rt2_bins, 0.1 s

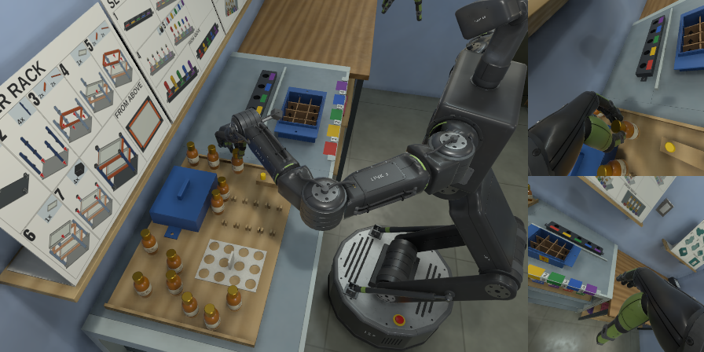R 314 -372 1167, 0 0 -100, 100 0 0, 96, tips 15 -12 123, 21 106 124, 4 106 125, -13 107 122, -28 104 102. L 583 266 947, -1 -1 -100, -86 50 0, 18, tips 15 -29 124, 24 -61 126, 6 -64 125, -10 -42 56, -22 -42 51. Base. Camera 112 956 1778, 32 -58 -75, -88 -48 0

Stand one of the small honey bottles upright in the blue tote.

0 128 128 128 128 128 128 0 128 128 128 128 128 128 128 128 128 128 128 128 128 128 128 126 123 145 128 128 128 247 128 129 128 128 128 128 128 128 128 128 128 128 128 129 129 128 128 128
